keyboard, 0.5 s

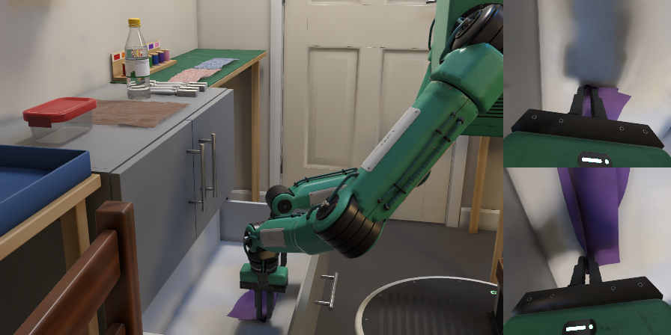R 76 785 1431, 0 100 1, -98 0 22, 8. L 29 795 1233, 1 100 0, -98 1 22, 15. Base. Camera 1127, 0 32 95, 100 0 0

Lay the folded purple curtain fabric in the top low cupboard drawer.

R> x4 L> a6 f1 w1 z12
